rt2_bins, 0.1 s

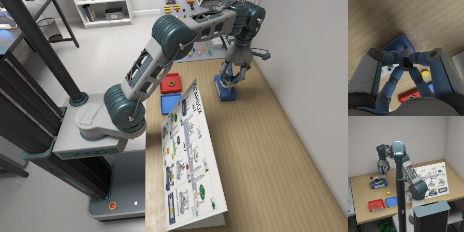R 658 138 995, -1 0 -100, -98 -19 1, 24, tips 0 -21 157, 21 0 157, 0 22 157, -22 0 157. Base. Camera 372 -467 1553, 1 61 -80, 99 -9 -5

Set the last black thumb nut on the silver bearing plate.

0 128 128 128 128 128 128 241 128 128 128 128 128 128 128 128 128 128 128 128 128 128 128
